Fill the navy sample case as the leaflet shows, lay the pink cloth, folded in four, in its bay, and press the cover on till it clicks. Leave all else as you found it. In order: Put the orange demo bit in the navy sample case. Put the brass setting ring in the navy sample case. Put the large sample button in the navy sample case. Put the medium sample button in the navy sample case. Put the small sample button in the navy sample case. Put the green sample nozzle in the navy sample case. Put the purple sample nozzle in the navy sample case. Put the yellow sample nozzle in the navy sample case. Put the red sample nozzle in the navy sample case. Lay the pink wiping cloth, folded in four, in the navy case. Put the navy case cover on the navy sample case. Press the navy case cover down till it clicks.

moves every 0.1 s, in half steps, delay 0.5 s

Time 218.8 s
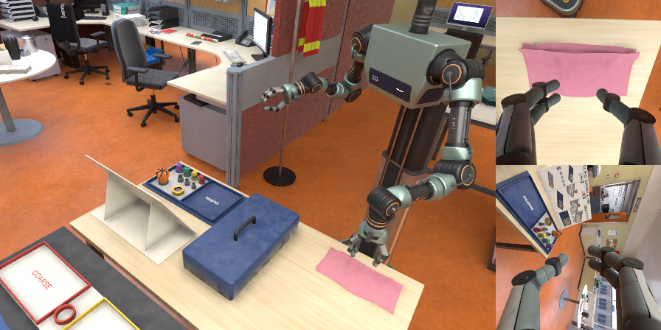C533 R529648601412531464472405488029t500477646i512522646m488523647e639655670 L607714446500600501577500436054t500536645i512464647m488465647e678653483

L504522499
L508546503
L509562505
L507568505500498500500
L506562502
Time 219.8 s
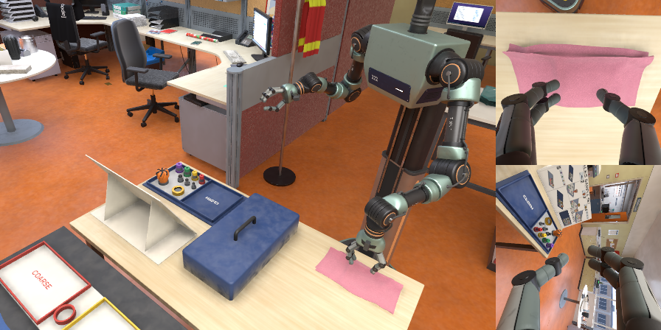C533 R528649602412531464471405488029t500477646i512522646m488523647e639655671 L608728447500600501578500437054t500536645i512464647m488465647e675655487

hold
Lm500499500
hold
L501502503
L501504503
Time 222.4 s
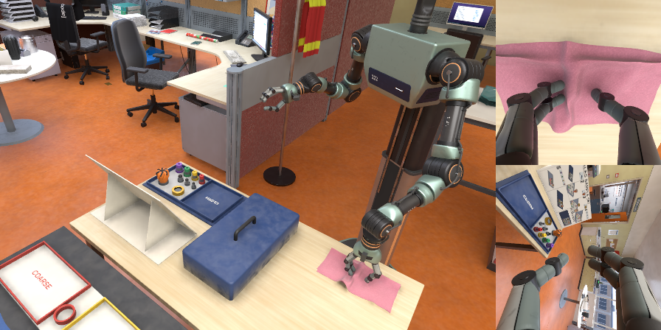C533 R528649603412531464472405488029t500477646i512522646m488523647e639655671 L608737447500600500578500437036t500527645i512473646m488473646e672656489

Li500504500
L503504503t500496500m500504500
Lt500496500i500504500
Lt500496501m500504501
L503506503t500496501i500503501m500504501
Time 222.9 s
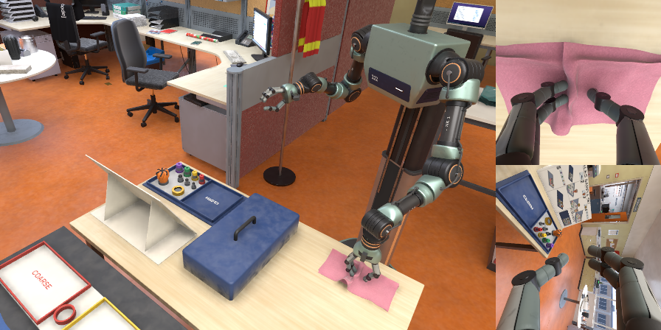C533 R528649602412531464472405488029t500477646i512522646m488523647e639655671 L608737447500600499578500437025t500521645i512478646m488478646e672656489

Lt500496500i500503500m500504500
L503506503t500494500i500504501m500505500
Lt500494500i500505500m500505500
Lm500505500
Lt500495500i500505500m500505500
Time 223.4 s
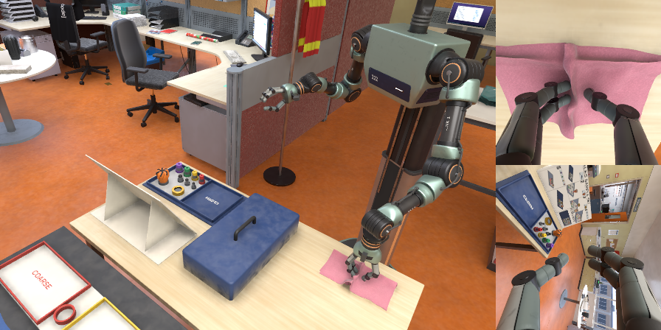C533 R528649602412531464472405488029t500477646i512522646m488523647e639655671 L608737447500600499578500437016t500515646i512482646m488482646e672656489

Lt500495500i500505500m500505500
Lt500499500i500505500m500505500
L503506503i500506500m500506500
L503506503t500500499i500506499m500507499
Li500507499m500507499
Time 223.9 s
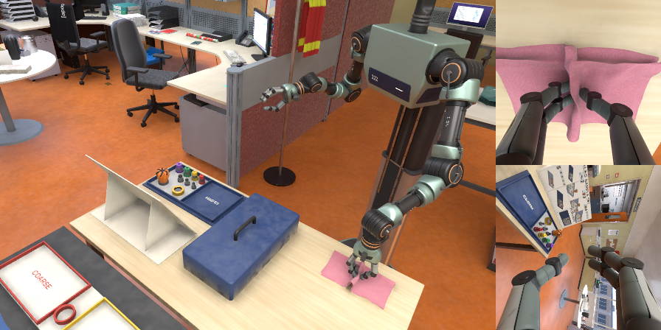C533 R528649602412531464472405488029t500477646i512522646m488523647e639655671 L608737447500600499578500437004t500509646i512487646m488488647e672656489

Li500507499m500502499
Li500507499
L506506500t500494498i500505498m500506498
Lt500485493i500511495m500513495
Lt500476487i500517490m500520490
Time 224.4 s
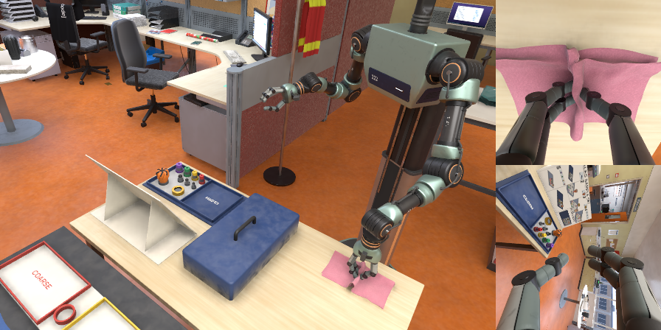C533 R528649603412531464471405488029t500477646i512522646m488523647e639655671 L608737447499600500578500437001t500510646i512491647m488492648e672656489

Lt500474485i500520489m500521489
hold
hold
hold
hold
L504474501
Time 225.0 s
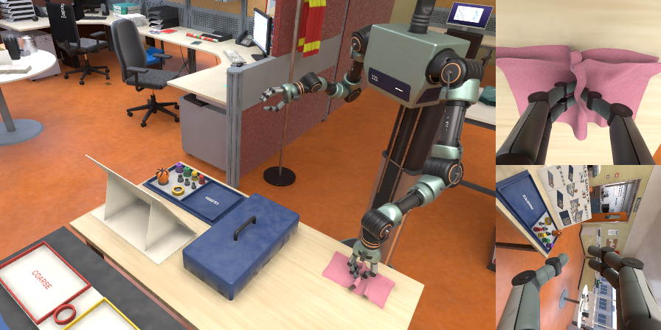C533 R528649602412531464472405488029t500477646i512522646m488523647e639655671 L608737447500600500578500437000t500510646i512493647m488494647e672656489

L504448501
L503432499
L502426501
L501424503
L502424501
L502424501
L500428500
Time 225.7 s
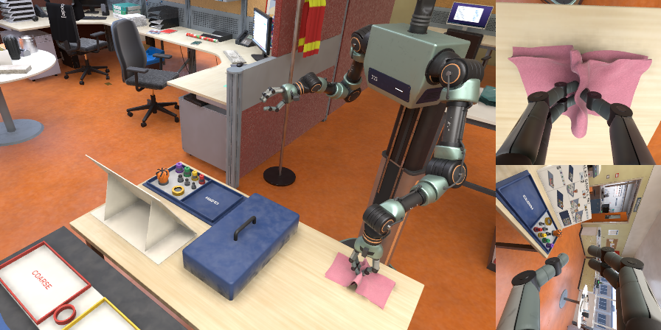C533 R528649602412531464472405488029t500477646i512522646m488523647e639655671 L608730447500600500578500437000t500509646i512494647m488494647e675656488

L500434500
L502442501
L501466503
L502486501
hold
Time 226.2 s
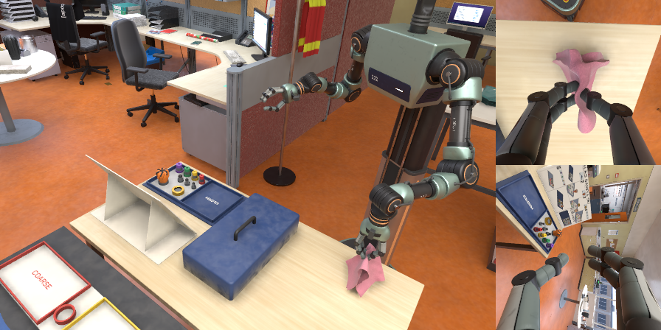C533 R528649602412531464472405488029t500477646i512522646m488523647e639655671 L608709447500600500578500437000t500509646i512494647m488494647e681652481

hold
hold
hold
hold
hold
